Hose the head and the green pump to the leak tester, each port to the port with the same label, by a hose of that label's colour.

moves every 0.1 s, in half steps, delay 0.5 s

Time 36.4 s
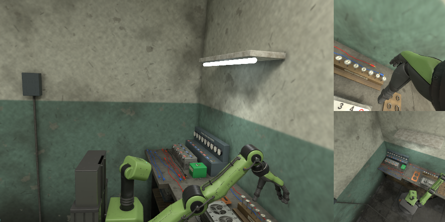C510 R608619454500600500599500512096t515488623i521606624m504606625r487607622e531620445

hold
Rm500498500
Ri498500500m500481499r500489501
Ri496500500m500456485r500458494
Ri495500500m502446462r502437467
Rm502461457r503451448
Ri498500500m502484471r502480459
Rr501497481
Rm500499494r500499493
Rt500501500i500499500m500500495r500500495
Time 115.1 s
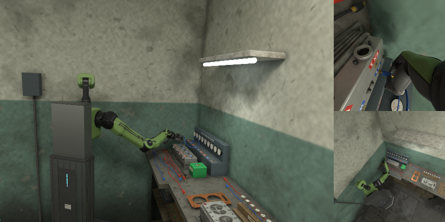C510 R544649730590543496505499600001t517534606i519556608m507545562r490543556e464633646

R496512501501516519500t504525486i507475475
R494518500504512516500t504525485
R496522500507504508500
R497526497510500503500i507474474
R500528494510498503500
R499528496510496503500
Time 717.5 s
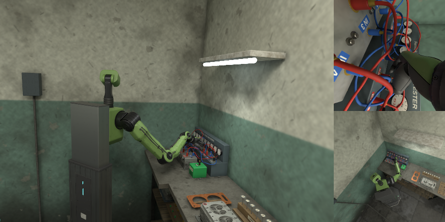C510 R581644673581557485520498598005t517532606i518561608m507544574r490540566e501637598

Ri501493499
Ri501494499
Rt501507497i502492495m500500499r500500499
Rt502518492i504484488m500500497r500500497
R508502493498502501500t503527483i506475478
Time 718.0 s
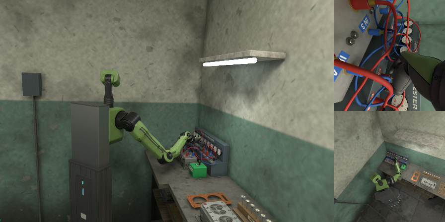C510 R581645673581557484520498598005t517530606i518556609m507544574r490540566e501637598

Rt504529480i507472475m500500497r500500497
Rt504529479i507472474m500500497r500500497
Ri507471474m500500497r500500497
Rt504529478m500500497r500500497
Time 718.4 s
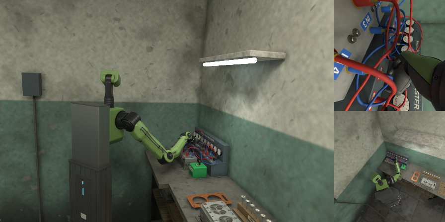C510 R581645673580557484520499598003t518532607i519556610m507544573r490540565e501636598

Rm500500497r500501497
hold
Rm500500497r500501498
Rt504526481i507472477m500500499r500500499
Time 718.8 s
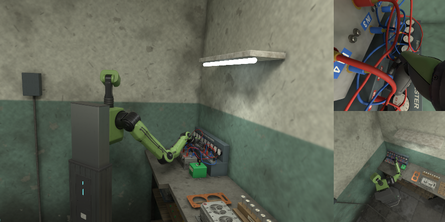C510 R581645672580557483521500598002t518534607i519557610m507544569r490541561e502636598

Rt502516490i503484487m500500503r500499503
Rt500502498i500500495m500500506r500499506
Rt500496501i499506498m500500506r500500507
Rt500495501i499507498m499500506r500500505
Rt500495501m499499503
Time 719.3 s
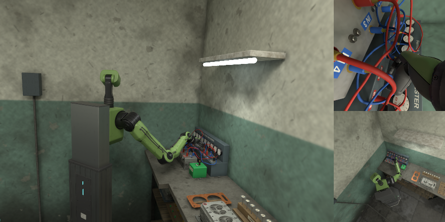C510 R581645672580557483521500598001t518534607i519557610m507544565r490542557e502636598

R504500499t500499499i499505500m500500502
Ri499504500
hold
R508498499r500499501
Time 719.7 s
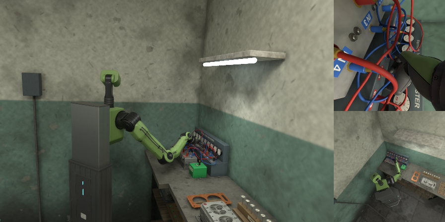C510 R582646672580557483521500598006t518531607i518561607m506544572r490541565e502636598

Ri499502501
hold
hold
Ri500501500
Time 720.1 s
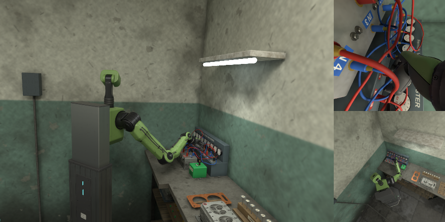C510 R582646672580557483521500598009t518530607i518564607m506544574r490541566e502636598

hold
Ri499500500
Rr500501499
Rt500505500i501496500
Ri501495500
Ri501495500
Rt500497500i500495500
Rt500498500i500499500
Rt501509495i502491495m500500498r500500499
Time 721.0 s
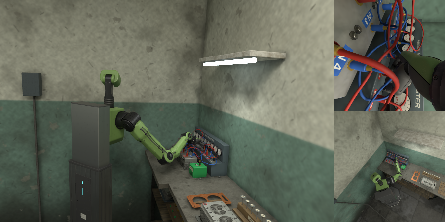C510 R582646672580557483521500598007t518531606i518563608m506544574r490540566e502636598

Rt502520489i504482488m500500497r500500497
Rt503525484i505477483m500500497
Rm500500497r500500497
Rt503525483m500500497r500500497
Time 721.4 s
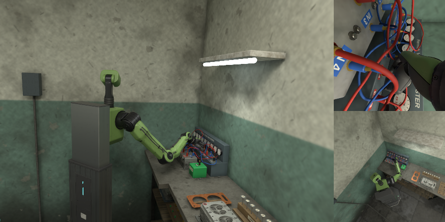C510 R582646672580557483521500598004t518532607i518558608m506544574r490541566e502636598

Ri505476482m500500497
Rm500500497r500500497
hold
Rt504527480i506473479m500500497r500501497
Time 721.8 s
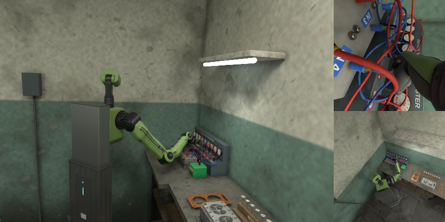C510 R582646672580557483521500598001t518535606i518558608m507544571r490541563e502636598

R501498497i506473478m500500497
R499500498502500499500t504527479m500500497r500501498
R501504497504500500500t504527479m500501498r500501499
R500510496508500499500t504525482i506474480r500501499
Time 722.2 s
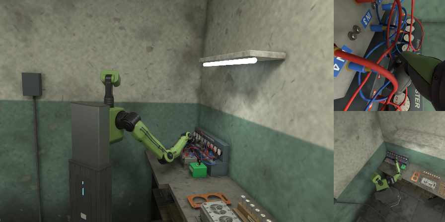C510 R582646672580557483521500598001t518535606i519558609m507544567r490541559e502636598

R500516496510500498500t503523484i505476482m500501499
R500522496511498500500t504525482i506474480
R502528495511498500500t505527480i507472477
R502530495509498501500
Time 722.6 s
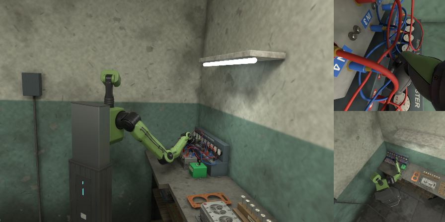C510 R582646672581557484521498598000t518536606i518559609m507544563r490542556e502636597

R503534492507498502500
R506534493505500502500
hold
hold
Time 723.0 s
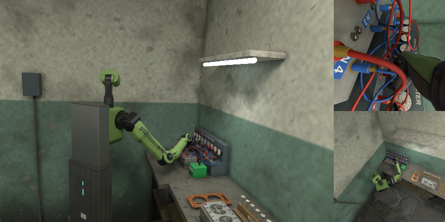C510 R582646672582556490519489598000t515537606i518559609m507545562r490543556e501637594

hold
R508532493503500503500
R512532491509498501500
R512532491507498502500
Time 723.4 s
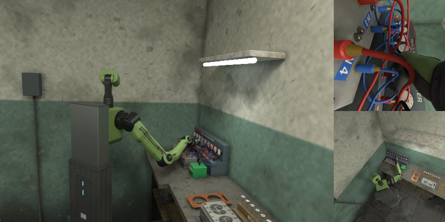C510 R582647672582556494518484597000t513538605i518560609m507545562r490543556e501638591

R510534494499500503500
R507534497484502504500
R503534501476504505500
hold
R506530498495502504500
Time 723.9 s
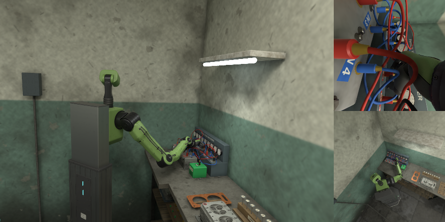C510 R582647672583556498517478596000t513538604i518561609m507545562r490543556e501638589

R507530495
hold
hold
R506520498489502504500
